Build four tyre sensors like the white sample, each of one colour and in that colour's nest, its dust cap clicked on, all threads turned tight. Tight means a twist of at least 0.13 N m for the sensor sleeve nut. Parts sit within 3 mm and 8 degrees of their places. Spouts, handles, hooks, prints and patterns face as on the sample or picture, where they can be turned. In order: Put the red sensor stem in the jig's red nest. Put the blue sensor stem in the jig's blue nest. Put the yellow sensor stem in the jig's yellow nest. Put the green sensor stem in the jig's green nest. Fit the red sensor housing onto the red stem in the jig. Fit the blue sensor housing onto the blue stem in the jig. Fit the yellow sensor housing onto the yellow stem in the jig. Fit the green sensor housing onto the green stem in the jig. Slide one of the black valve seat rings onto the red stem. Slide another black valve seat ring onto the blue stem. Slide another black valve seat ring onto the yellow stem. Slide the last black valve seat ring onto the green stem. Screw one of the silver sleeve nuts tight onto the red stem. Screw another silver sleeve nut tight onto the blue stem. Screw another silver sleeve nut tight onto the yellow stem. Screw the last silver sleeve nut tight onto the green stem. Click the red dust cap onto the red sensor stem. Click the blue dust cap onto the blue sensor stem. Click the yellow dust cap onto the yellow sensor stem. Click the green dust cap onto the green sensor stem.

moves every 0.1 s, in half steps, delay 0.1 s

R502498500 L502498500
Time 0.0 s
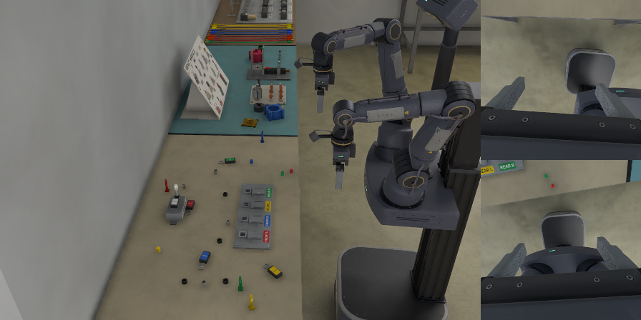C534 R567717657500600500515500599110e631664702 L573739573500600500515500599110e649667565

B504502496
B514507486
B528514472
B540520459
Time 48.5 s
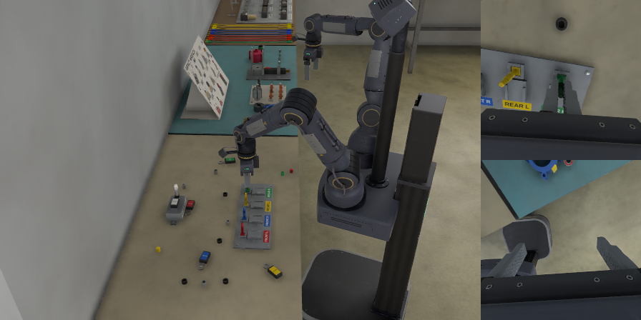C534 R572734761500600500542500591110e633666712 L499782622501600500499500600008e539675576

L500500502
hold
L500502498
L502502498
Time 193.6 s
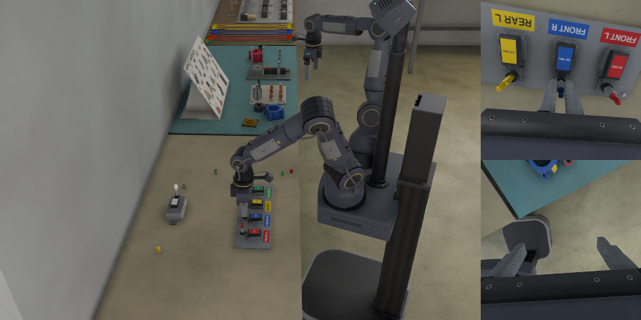C534 R572734761500600500542500591110e632666712 L496784582500600500498500400012e551674561

hold
hold
hold
hold
L500500500
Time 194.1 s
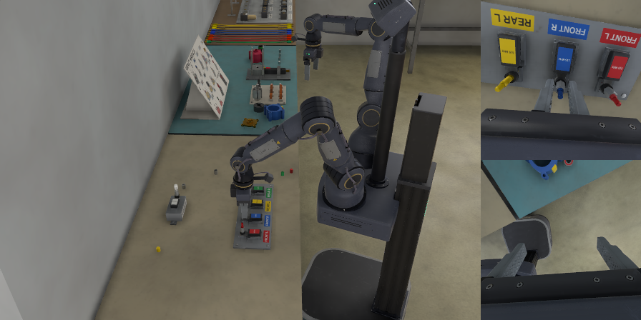C534 R572734761500600500542500591110e632666712 L496784582500600500498500400022e551674561

L502500500500494500500
L502498500500466500500
L502498500500432500500
L502498500500404502500
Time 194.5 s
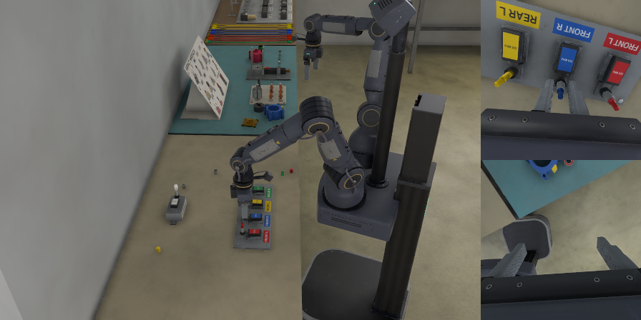C534 R572734761500600500542500591110e632666712 L496784582500600500514500401022e550674561

L502498498500388500500
L502498498500384500500
L500498500500384500500
L502498500500382500500
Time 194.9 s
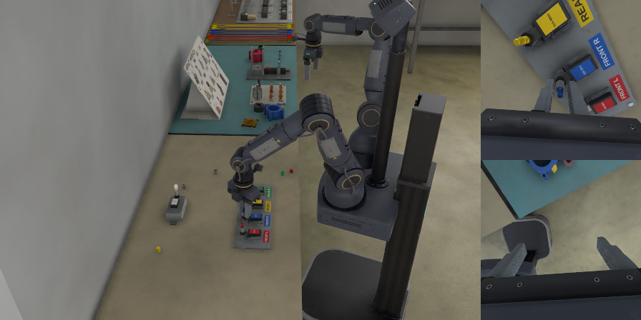C534 R572734761500600500542500591110e632666712 L495784582500600500585500448022e550673564

L502498500500380500500
L502498498500382500500
L502500500500382500500
L502500500500384500500
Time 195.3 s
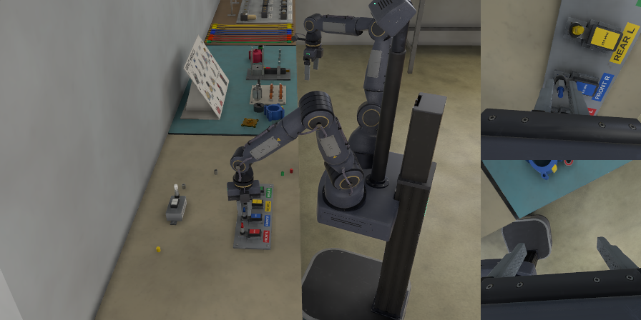C534 R572734761500600500542500591110e633666712 L495784582500600500598500519022e550672565

L502498500500382500500
L502498500500382500500
L502498500500384500500
L502500498500380500500
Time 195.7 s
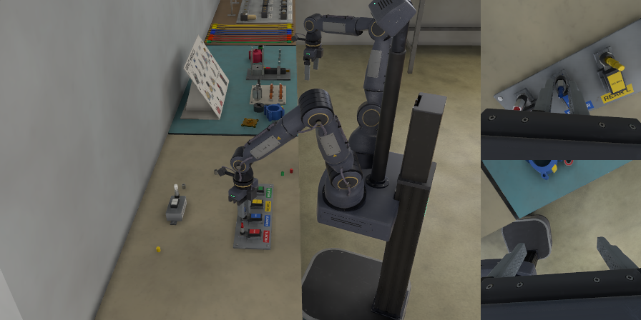C534 R572734761500600500542500591110e633666712 L495784582500600500552500585022e550671567

L502498498500382500500e500500502
L502498500500382500500
L502498500500380500500
L502498500500382500500
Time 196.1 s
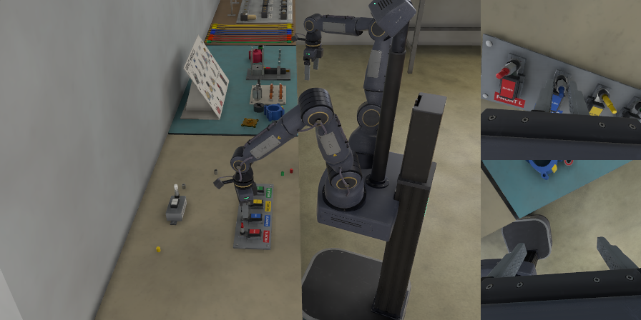C534 R572734761500600500542500591110e633666712 L496784582500600500461500592022e550671569

L502498500500384500500
L500498500500382502500
L500500500500382502500
L502500498500382500500
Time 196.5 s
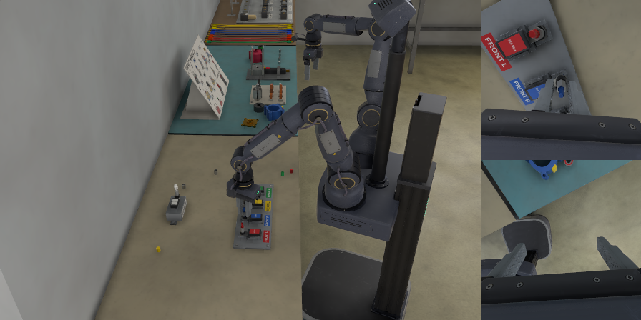C534 R572734761500600500542500591110e633666712 L495784582500600500406500534022e550670571

L502498498502382500495
L502498500500392500500
L502498500500412500500
L502500500500444500500
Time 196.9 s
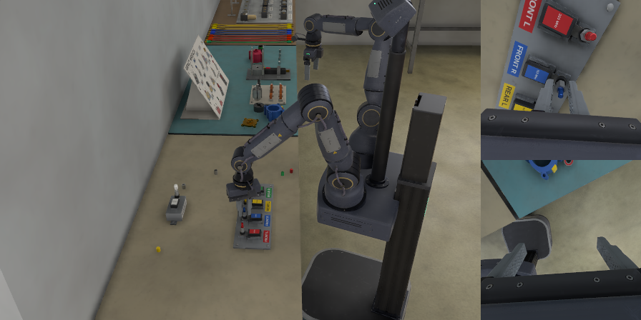C534 R572734761500600500542500591110e633666712 L495784582500600500406500466022e550670572

hold
hold
L502498500500502500491
hold
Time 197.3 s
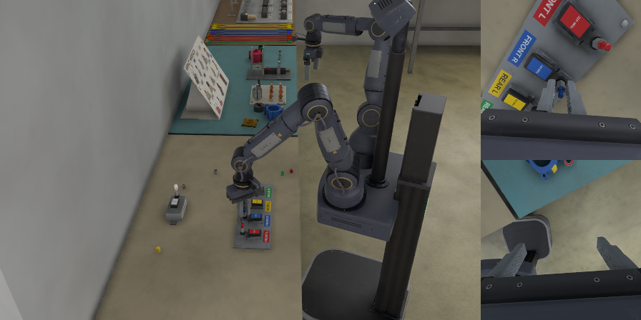C534 R572734761500600500542500591110e633666712 L495784582500600500413500451013e550670573

hold
hold
L502498500500506500500
L502500500500534500500
L502500500500568500500
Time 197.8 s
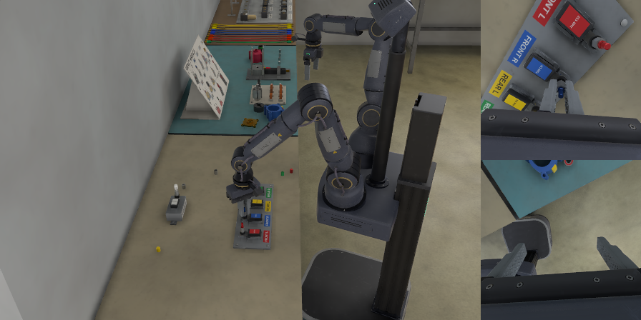C534 R572734761500600500542500591110e633666712 L495784582500600500412500453012e550670573

L502500500500596500500
L502500500500610500500
L502500500500616500500
L504500500500618500500
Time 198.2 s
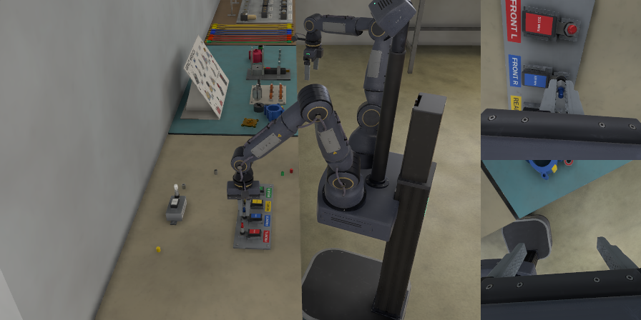C534 R572734761500600500542500591110e633666712 L495784582500600500402500522012e550670571

L504500500500618500500
L504500500500616498500
L504500500500616498500
L504500498500620498500
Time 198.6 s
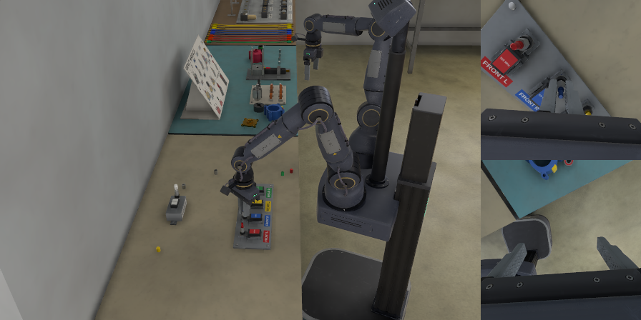C534 R572734761500600500542500591110e633666712 L495784582500600500442500581012e550670570

L504500498500618498500
L504502498500618498500
L502502500500616500500e497506484
L502502500500620500500
